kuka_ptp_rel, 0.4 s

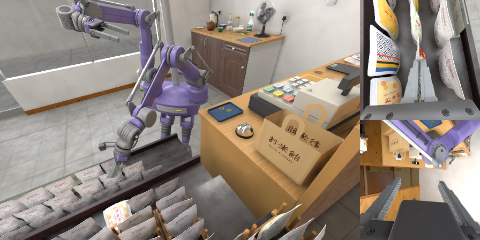R joints 21 -10 69 69 113 79, 297 -73 580, -11 94 -32, -99 -8 9, 80. L joints -13 43 117 19 56 139, 646 -55 76, 37 -38 -85, -72 -69 0, 2. Torso joints 287. Camera 965 415 718, -74 -28 -61, -30 95 -7

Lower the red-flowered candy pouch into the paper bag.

L: PTP_REL {A1 -0.10, A2 -3.47, A3 -4.65, A4 -0.07, A5 -0.03, A6 0.12}
L: GRIP(4.9)
